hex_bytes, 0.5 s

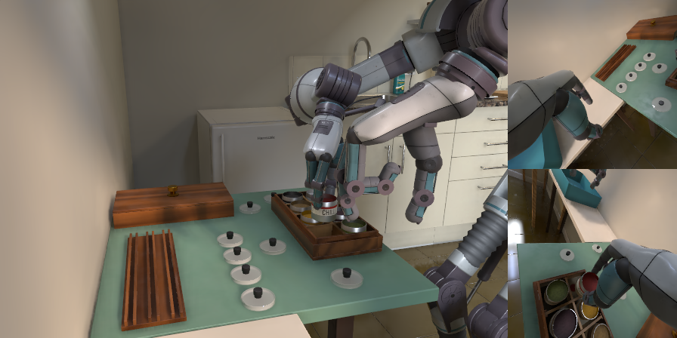R 147 299 831, 0 100 0, -52 0 -86, 30, tips 21 23 153, 22 91 155, 9 55 80. L 162 193 492, 0 100 0, 99 0 -10, 36, tips 21 -19 153, 21 -97 155, 9 -55 92. Base. Camera 1196, 0 28 96, 100 1 0

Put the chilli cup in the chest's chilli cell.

8558878667FB7FF7EBE0B800800800800800800800800800800800800800800800B28800800800800800800800800800800800800
